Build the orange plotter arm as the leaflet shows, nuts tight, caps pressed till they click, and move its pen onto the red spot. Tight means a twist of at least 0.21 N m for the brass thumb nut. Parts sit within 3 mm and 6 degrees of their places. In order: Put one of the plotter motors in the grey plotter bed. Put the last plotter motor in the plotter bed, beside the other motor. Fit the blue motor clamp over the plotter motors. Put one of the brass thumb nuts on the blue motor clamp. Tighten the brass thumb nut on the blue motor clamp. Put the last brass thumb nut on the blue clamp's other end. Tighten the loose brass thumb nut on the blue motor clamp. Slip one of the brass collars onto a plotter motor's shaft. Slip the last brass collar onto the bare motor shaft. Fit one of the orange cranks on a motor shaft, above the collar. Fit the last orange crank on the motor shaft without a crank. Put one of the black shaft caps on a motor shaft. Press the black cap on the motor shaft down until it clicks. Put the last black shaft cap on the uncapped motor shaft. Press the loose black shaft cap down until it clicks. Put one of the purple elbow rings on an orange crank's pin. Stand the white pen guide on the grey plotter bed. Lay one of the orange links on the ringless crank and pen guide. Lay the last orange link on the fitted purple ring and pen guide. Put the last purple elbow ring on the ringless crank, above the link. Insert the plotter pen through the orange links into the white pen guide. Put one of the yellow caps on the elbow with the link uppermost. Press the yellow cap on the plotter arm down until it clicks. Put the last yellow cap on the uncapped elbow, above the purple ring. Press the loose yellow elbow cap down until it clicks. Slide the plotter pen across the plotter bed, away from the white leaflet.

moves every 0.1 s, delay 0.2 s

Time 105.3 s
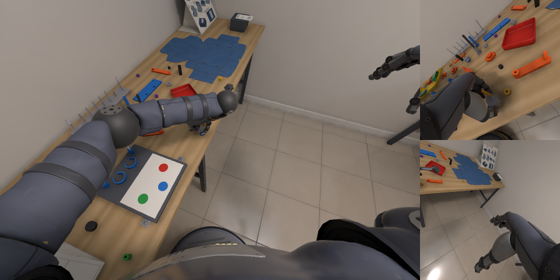C556 R607566327500600500487500599096t515488623i521606624m504606625r487607622l472604602e629517225 L489641358500600500594500465019t515477624i515430626m506457574r490460566l479461559e448573306

Lt501487497i502515496l501500497
Lm500500497r500500497
Lt501486497i502514497m500500497r500500497l501499497
Lm500500497r500500497
Lm500500497r500500497l500500498
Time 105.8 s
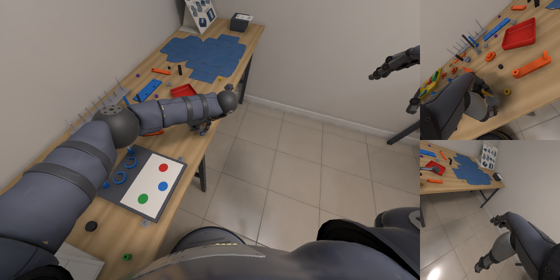C556 R607566327500600500487500599096t515488623i521606624m504606625r487607622l472604602e629517225 L489641358500600500594500465017t515476624i515432625m506457571r490460563l479461557e448573306

Lm500500497r500500497l500500498
L500499500
L500493500t502486497m500500497r500499497l500499498
L500483500
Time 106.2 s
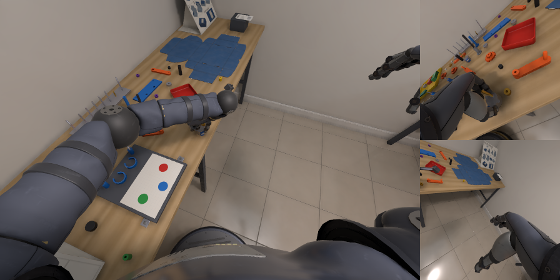C556 R607566327500600500487500599096t515488623i521606624m504606625r487607622l472604602e629517225 L489641358500600500594500465017t515476624i515432625m506457567r490460560l479460554e448573306

L499469500
L499456500m500499498r499499499l500499499
L500447500
L500443499
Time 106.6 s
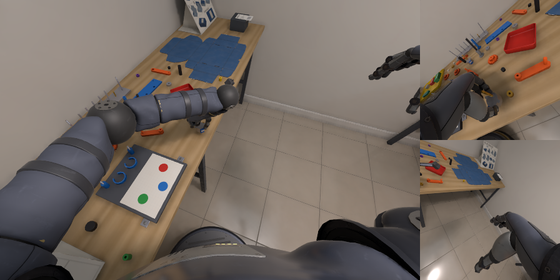C556 R607566327500600500487500599096t515488623i521606624m504606625r487607622l472604602e629517225 L489634358500600500594500465017t515476624i515432625m506457565r490459557l479459552e447569307

L500444499m500499499r500498499l500500499e496465504
L500448500e498459503
L500460500e501465501
L499475500e501478500
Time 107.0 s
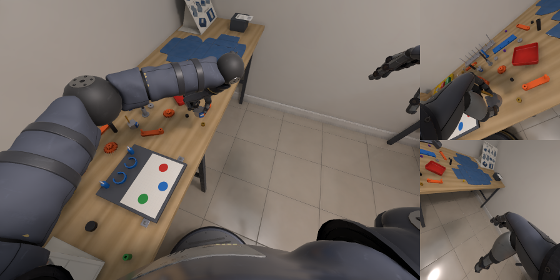C556 R607566327500600500487500599096t515488623i521606624m504606625r487607622l472604602e629517225 L489610358500600501594500465018t515476624i515432625m506455563r490458556l478458551e444556309

L499488500
hold
hold
hold
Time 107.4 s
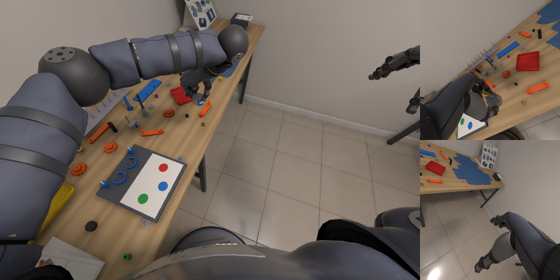C556 R607566327500600500487500599096t515488623i521606624m504606625r487607622l472604602e629517226 L489597358500600500594500465018t515476624i515432625m506455562r490457556l478458551e443545310

L497501498500495500500
L494502496500488500500
L489505493500480500500e503497500
L485507491500474500500e502489499
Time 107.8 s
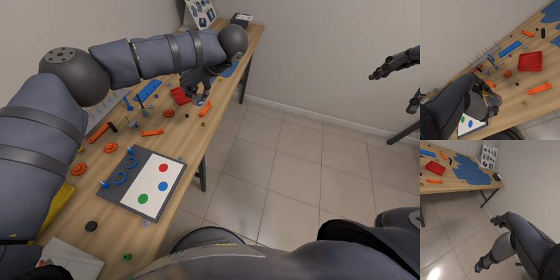C556 R607566327500600500487500599096t515488623i521606624m504606625r487607622l472604602e629517226 L488597357500600500596500471018t515476624i515432625m506455562r490457556l478458551e443545310

L482507490500470500500e501487499
L481508488499467500500e500490499
L480508488499467500500e496493499
L480508488500467500500e491499500
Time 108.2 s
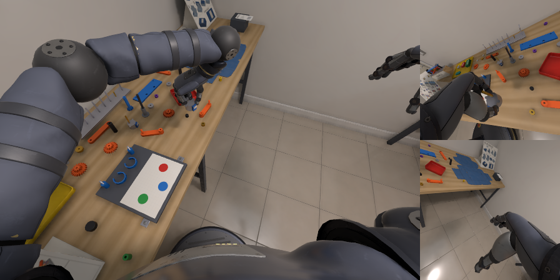C556 R607566327500600500487500599096t515488623i521606624m504606625r487607622l472604602e629517225 L483600354500600501600500505018t515476624i515432625m506455562r490457556l478458551e444542309

L480508489500467500500e487503500
L480509488499467500500e486502500
L481509488499467500500e485494498
L481508488500467500500e481494498
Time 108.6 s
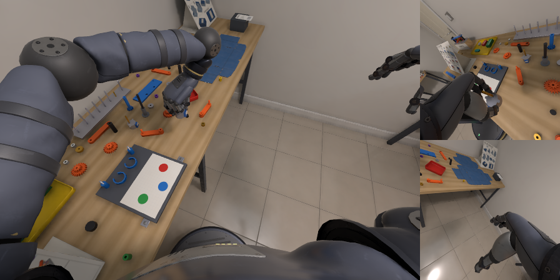C556 R607566327500600500487500599096t515488623i521606624m504606625r487607622l472604602e629517225 L473605348500600500581500559018t515476624i515432625m506455562r490457556l478458551e440541309

L481508488500467500500e474501497
L480508488500467500500e470506497
L480508489500467499500e466505494
L480509489500467499500e463505491
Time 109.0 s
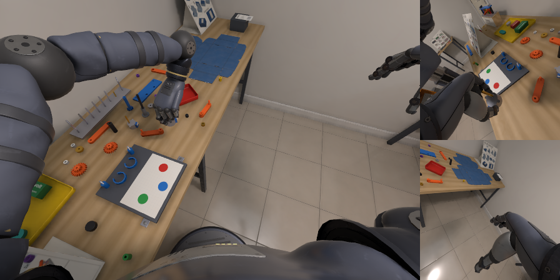C556 R607566327500600500487500599096t515488623i521606624m504606625r487607622l472604602e628517226 L464609343499600500541500591018t515476624i515432625m506455562r490457556l478458551e431540308

L480508488499467500500e463504489
L481508488499467500500
L481508488500467500500
L481508488500467500500
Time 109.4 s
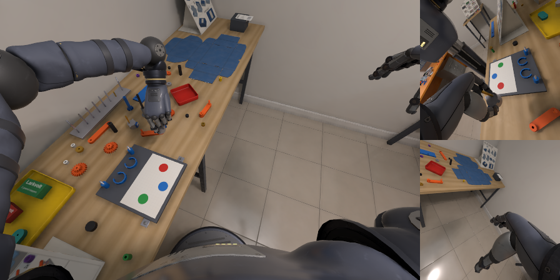C556 R607566327500600500487500599096t515488623i521606624m504606625r487607622l472604602e629517225 L456613338499600500491500600018t515476624i515432625m506455562r490457556l478458551e416542305

L480508488500467499500
L480508488500467499500
L481508488500467500500
L481508488500467500500
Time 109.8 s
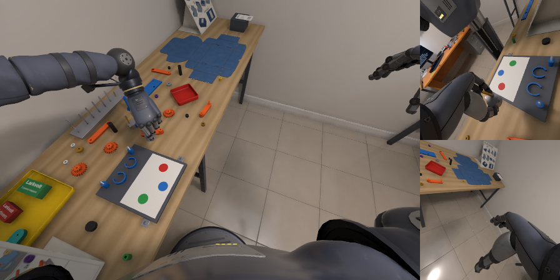C556 R607566327500600500487500599096t515488623i521606624m504606625r487607622l472604602e629517225 L447617333500600500443500582018t515476624i515432625m506455562r490457556l478458551e398543296

L481508488500468500500
L481508488500468500500
L481508488501467499500
L480508488501467499500
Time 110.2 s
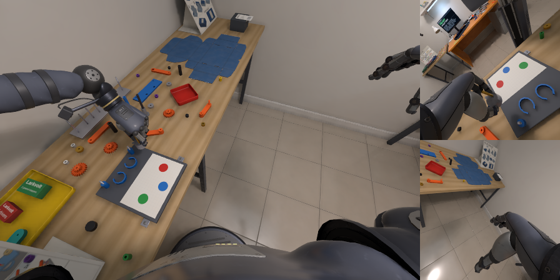C556 R607566327500600500487500599096t515488623i521606624m504606625r487607622l472604602e629517225 L439621327499600499410500544018t515476624i515432625m506455562r490457556l478458551e382544282

L480509488500467500500
L482509489500468500500
L485508491500473500500
L488509492500479500500
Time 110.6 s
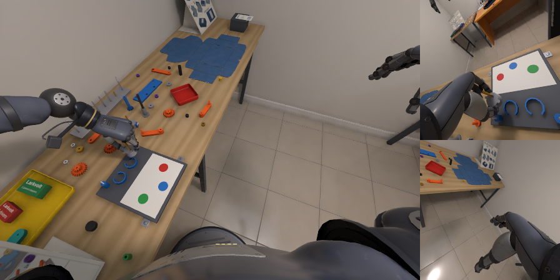C556 R607566327500600500487500599096t515488623i521606624m504606625r487607622l472604602e629517226 L430625322500600500400500494018t515476624i515432625m506455562r490457556l478458551e370545265

L493507495500488500500e494506485
L497505498500495500500e497508492
hold
hold
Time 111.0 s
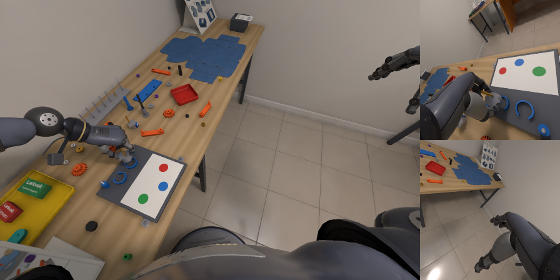C556 R607566327500600500487500599096t515488623i521606624m504606625r487607622l472604602e629517226 L426628319500600500405500467018t515476624i515432625m506455562r490457556l478458551e365546254

hold
hold
L500500500
hold
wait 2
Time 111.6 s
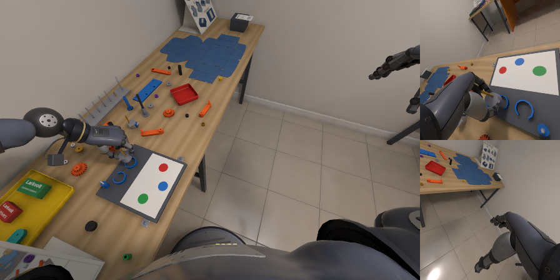C556 R607566327500600500487500599096t515488623i521606624m504606625r487607622l472604602e629517226 L426628319500600500406500467018t515476624i515432625m506455562r490457556l478458551e365547253

L501503499500500501500
L501507499
L501511500501501501500
L501513500501501501500
L500511500500500501500
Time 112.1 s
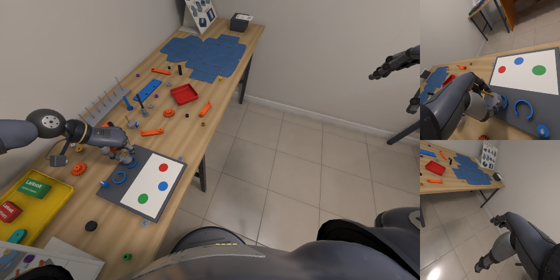C556 R607566327500600500487500599096t515488623i521606624m504606625r487607622l472604602e629517226 L426629319500600500406499467018t515476624i515432625m506455562r490457556l478458551e365547254

L500508500
L500505500
L500502500
L500501500
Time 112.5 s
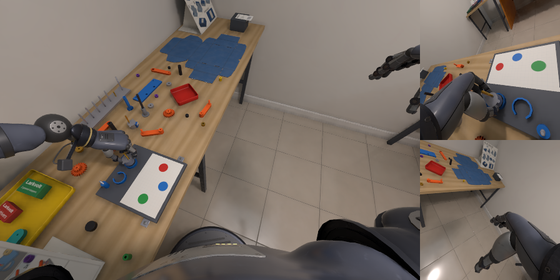C556 R607566327500600500487500599096t515488623i521606624m504606625r487607622l472604602e629517225 L426634319498600500405498468018t515476624i515432625m506455562r490457556l478458551e366549256

L500500499
L500500499
L501501500
hold
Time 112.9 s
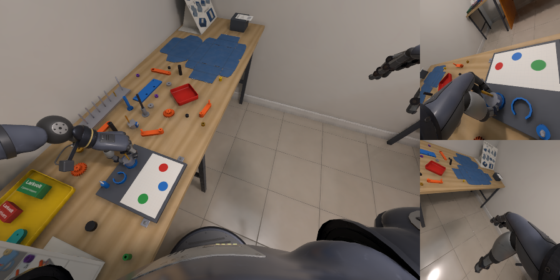C556 R607566327500600500487500599096t515488623i521606624m504606625r487607622l472604602e629517225 L426636319498600500405498468018t515476624i515432625m506455562r490457556l478458551e366549256

L500500501
L499500501
L499500500
L499500499
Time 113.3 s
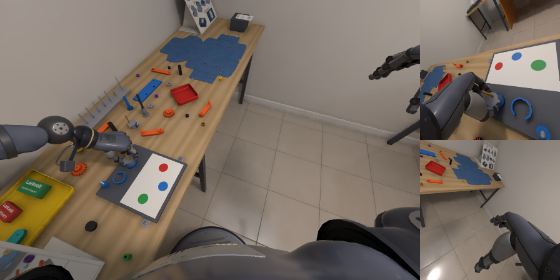C556 R607566327500600500487500599096t515488623i521606624m504606625r487607622l472604602e629517225 L426636319498600500405498468018t515476624i515432625m506455562r490457556l478458551e366549256

L500500498
L500501499
hold
hold
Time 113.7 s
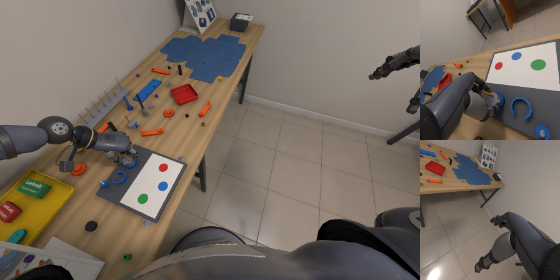C556 R607566327500600500487500599096t515488623i521606624m504606625r487607622l472604602e629517225 L426636319498600500405498468018t515476624i515432625m506455562r490457556l478458551e366549256

L500500500
hold
hold
L500502500
L500504500
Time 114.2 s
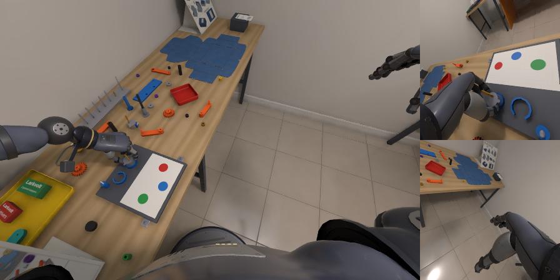C556 R607566327500600500487500599096t515488623i521606624m504606625r487607622l472604602e629517225 L426636319498600500405498468018t515476624i515432625m506455562r490457556l478458551e366549256

L500504500
L500502500
L500501500
hold
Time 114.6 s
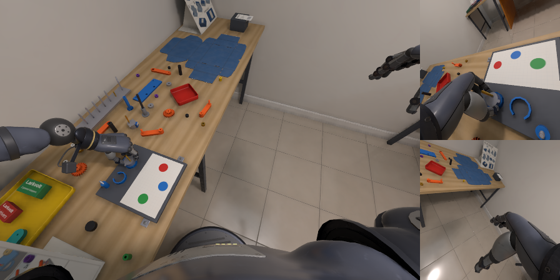C556 R607566327500600500487500599096t515488623i521606624m504606625r487607622l472604602e629517225 L426638319498600500405498468018t515476624i515432625m506455562r490457556l478458551e366550257

hold
Lt501489498i501510498
Lt500496499i500503499
Lt500501500i500499500
Lt500502500i500498500
Lt500503500i500497500
Lt500504500i500496500
Lt500505500i500494500m500501505r500502504l500501504
Lm500502507l500501503
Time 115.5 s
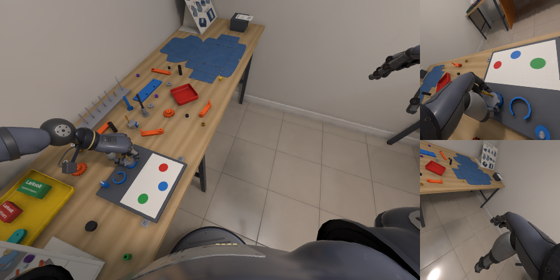C556 R607566327500600500487500599096t515488623i521606624m504606625r487607622l472604602e629517225 L426638319498600500405498468022t515479624i515429625m506455562r490457556l478458551e366550257

Lt500502500m500501508r500502507l501502505
Lm500500506r500500504l500500503
Lm500500505r500500504l500499503
L500498500r500500502l500500503
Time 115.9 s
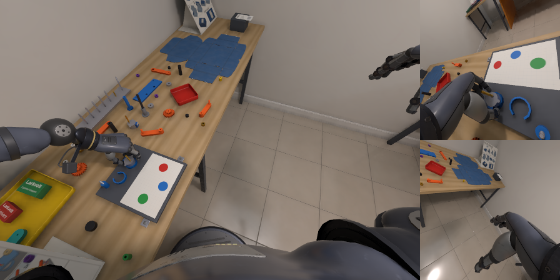C556 R607566327500600500487500599096t515488623i521606624m504606625r487607622l472604602e629517225 L426638319498600500405498468028t515483624i515423625m506457569r490459560l478460554e366550257

L500495500r500500502l500500502
L500489500r500500502
L500482500l501501501
L500477500500500499500r500501501l501501501
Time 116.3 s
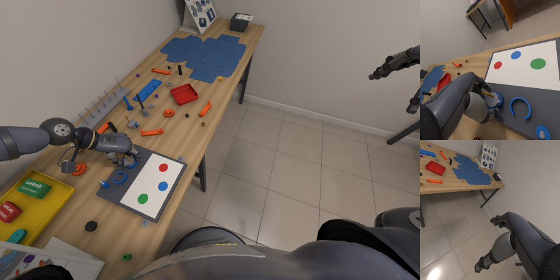C556 R607566327500600500487500599096t515488623i521606624m504606625r487607622l472604602e629517225 L426637319498600500405498468028t515483624i515423625m506457574r490459564l478460558e366550256

L500475500
L499475500499500499500
L500476500
L500482500
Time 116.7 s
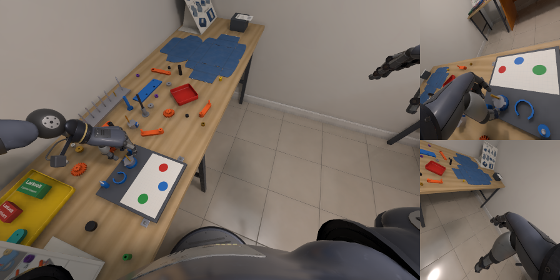C556 R607566327500600500487500599096t515488623i521606624m504606625r487607622l472604602e629517226 L426628319499600501405499467028t515484624i515423625m506457574r490460566l479461559e365547253

L500489500500500499500
L500495499
L500498500
hold
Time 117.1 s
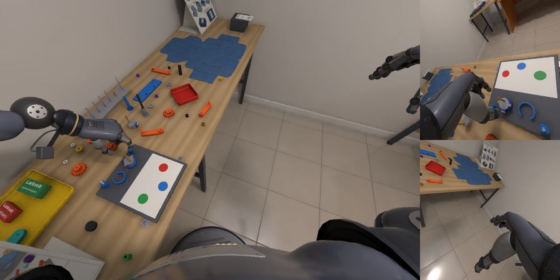C556 R607566327500600500487500599096t515488623i521606624m504606625r487607622l472604602e629517226 L426620319500600500405500467028t515484624i515423625m506457574r490460566l479461559e364545251

hold
hold
L499498506499498500500
L496496514498495500500
L492497529496489498500e506493517
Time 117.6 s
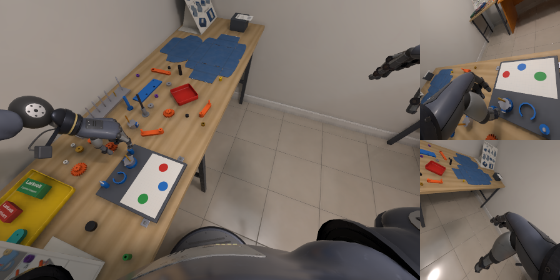C556 R607566327500600500487500599096t515488623i521606624m504606625r487607622l472604602e629517225 L426619319500600500405500467028t515484624i515423625m506457574r490460566l479461559e364545250

L489499542494483497500e510494526
L487502552494480497500
L486504556494478496500
L485504557494477495500
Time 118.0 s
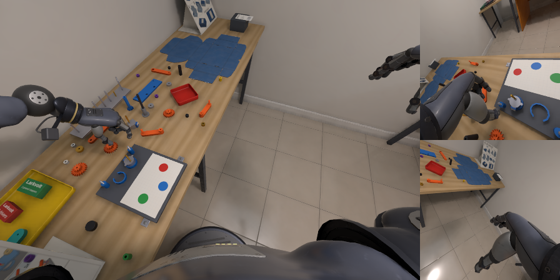C556 R607566327500600500487500599096t515488623i521606624m504606625r487607622l472604602e629517226 L424618329503600495410500456028t515484624i515423625m506457574r490460566l479461559e367543259

L485504555494477494500
L488505547496481495500
L491506536498485496500
L494506521499491498500
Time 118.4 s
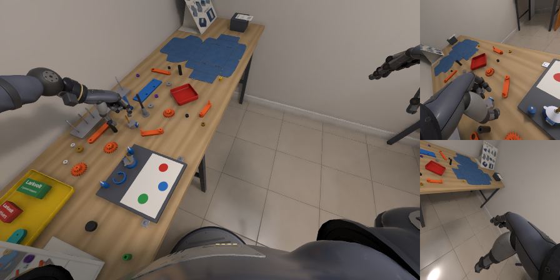C556 R607566327500600500487500599096t515488623i521606624m504606625r487607622l472604602e629517225 L417620356515598487433500426028t515484624i515423625m506457574r490460566l479461559e375546274

L497505508500496499500
L499503502
hold
L500500500500500501500
